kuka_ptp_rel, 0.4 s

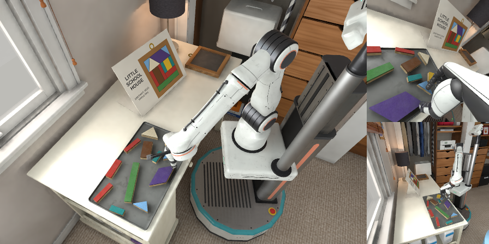R joints -36 5 127 -53 76 109, 430 137 823, -3 11 -99, 23 -97 -11, 23, tips 21 34 177, 21 96 178, 9 62 106, -14 57 94, -31 56 85. Torso joints 405. Base. Camera 388 651 1760, 0 -61 -79, -100 -3 3

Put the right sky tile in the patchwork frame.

PTP_REL {A1 0.75, A2 0.78, A3 -1.27, A4 -0.20, A5 0.16, A6 -0.87}
GRIP(24.5)
SET_index({index_x 0.4, index_y 1.0, index_z 0.8})
